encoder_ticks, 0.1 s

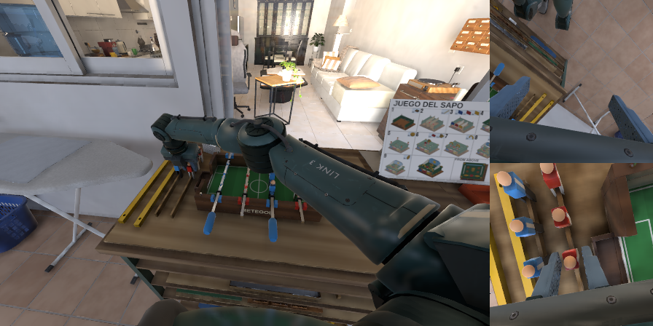R joints 89 -7 -108 32 85 -74 -107, 660 -35 65, 29 -17 -94, -49 -87 0, 30. L joints 3 135 40 116 149 -97 46, 266 232 394, 0 0 -100, 0 100 0, 110. Torso joints 401. Base. Head -22 38. Camera 109 -32 482, 73 -30 -61, -37 -93 0
3065,1963,823,2416,3021,1211,825,30,2077,3586,2504,3366,3743,939,2577,110,401,0,0,2048,1798,2479

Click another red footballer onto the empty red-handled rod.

3065,1963,823,2417,3020,1212,827,0,2077,3586,2504,3366,3743,939,2577,110,401,0,0,2048,1799,2479
